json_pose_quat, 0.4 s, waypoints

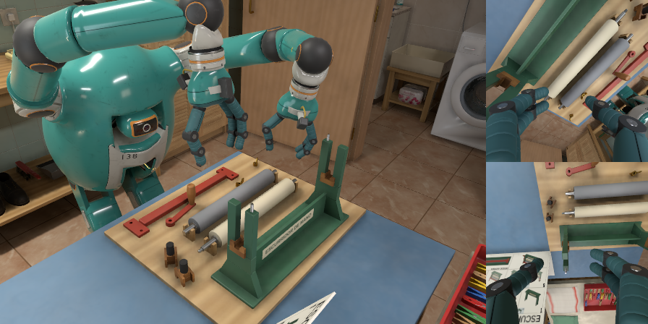R 610 -95 312, 16 1 -99, -9 100 -1, 70, tips 0 -44 145, 12 43 147, -12 43 147. L 571 145 208, -19 -4 -98, -69 -70 16, 54, tips 0 36 146, 12 -35 146, -12 -35 146. Base. Camera 1087 -497 671, -61 59 -53, 69 73 3
{"right": {"position": [0.610, -0.095, 0.312], "rotation": [0.082, -0.047, 0.996, 0.000], "gripper": 0.070, "thumb": [0.000, -0.044, 0.145], "index": [0.012, 0.043, 0.147], "middle": [-0.012, 0.043, 0.147]}, "left": {"position": [0.571, 0.145, 0.208], "rotation": [0.053, 0.920, -0.380, -0.082], "gripper": 0.054, "thumb": [0.000, 0.036, 0.146], "index": [0.012, -0.035, 0.146], "middle": [-0.012, -0.035, 0.146]}, "base": [0.000, 0.000, 0.000]}

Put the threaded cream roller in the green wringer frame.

{"right": {"position": [0.608, -0.094, 0.315], "rotation": [0.081, -0.048, 0.996, 0.000], "thumb": [0.000, -0.045, 0.145]}, "left": {"position": [0.568, 0.090, 0.130], "rotation": [0.094, 0.789, -0.600, -0.099], "gripper": 0.055, "thumb": [0.000, 0.037, 0.146], "index": [0.012, -0.035, 0.147]}}
